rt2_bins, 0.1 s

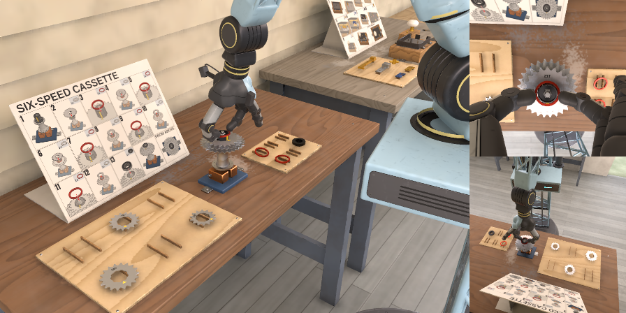R 579 52 136, 24 -5 -97, -19 -98 0, 35, tips 0 -31 157, 30 113 166, 0 27 161, -30 113 166. Camera 19 995 693, 42 -76 -50, -87 -49 0

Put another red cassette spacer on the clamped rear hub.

0 128 128 127 128 128 128 222 128 128 128 128 128 128 128 128 128 128 128 128
